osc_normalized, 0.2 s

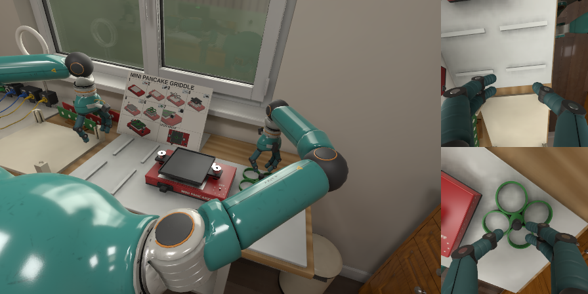R 582 -350 99, 0 0 -100, 56 -83 0, 36, tips 0 -27 146, 12 26 146, -12 26 146. L 444 241 169, 0 0 -100, -99 17 0, 60, tips 0 39 145, 12 -38 146, -12 -39 146. Base. Camera -126 -317 636, 81 16 -56, 26 -96 11

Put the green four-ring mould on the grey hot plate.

[0.014, -0.019, -0.014, 0.000, 0.000, 0.000, 0.42, 0.000, 0.000, 0.000, 0.000, 0.000, 0.000, 0.000, 0.000, 0.000, -0.035, 0.126, 0.017, 0.000, 0.000, 0.000, 0.04, 0.000, 0.000, 0.000, 0.000, 0.000, 0.000, 0.000, 0.000, 0.000, 0.000, 0.000, 0.000]
